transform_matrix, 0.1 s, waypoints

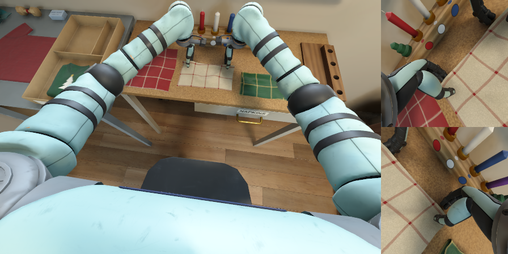R 634 -84 779, -34 -2 -94, 94 5 -34, 26, tips 13 20 104, 18 59 105, 3 59 105. L 626 85 779, -33 3 -94, -94 9 33, 27, tips 13 -20 104, 18 -59 105, 3 -59 105. Base. Head 7 59. Camera 168 9 1259, 31 6 -95, 12 -99 -3
right matrix: -0.054 0.939 -0.339 0.634 0.999 0.051 -0.018 -0.084 0.000 -0.339 -0.941 0.779; gripper: 0.026; thumb: 0.013 0.020 0.104; index: 0.018 0.059 0.105; middle: 0.003 0.059 0.105
left matrix: -0.091 -0.939 -0.331 0.626 -0.996 0.086 0.032 0.085 -0.001 0.333 -0.943 0.779; gripper: 0.027; thumb: 0.013 -0.020 0.104; index: 0.018 -0.059 0.105; middle: 0.003 -0.059 0.105
base: 0.000 0.000 0.000
head: 0.127 1.033

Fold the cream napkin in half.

right matrix: -0.054 0.939 -0.339 0.635 0.999 0.050 -0.018 -0.084 0.000 -0.339 -0.941 0.781
left matrix: -0.091 -0.940 -0.329 0.627 -0.996 0.085 0.033 0.086 -0.004 0.330 -0.944 0.780; thumb: 0.013 -0.019 0.105
base: 0.000 0.001 0.000
